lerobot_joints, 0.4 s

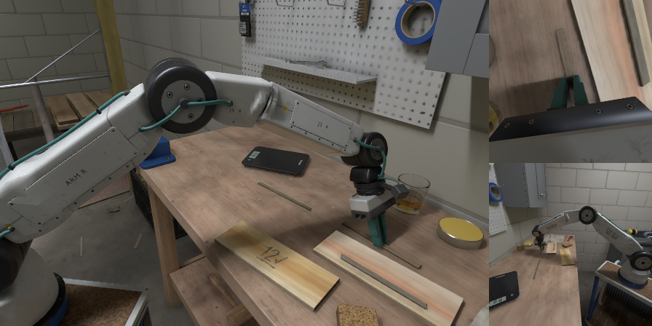R joints 65 51 66 -26 58 83, 495 -782 16, -28 -28 -92, -70 71 0, 13. Camera -109 -530 509, 89 11 -45, 12 -99 0
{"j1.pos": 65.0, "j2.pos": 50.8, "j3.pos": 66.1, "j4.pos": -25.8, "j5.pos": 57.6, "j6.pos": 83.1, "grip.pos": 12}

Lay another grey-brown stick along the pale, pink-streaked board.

{"j1.pos": 65.1, "j2.pos": 49.6, "j3.pos": 66.0, "j4.pos": -25.4, "j5.pos": 58.8, "j6.pos": 82.4, "grip.pos": 0}
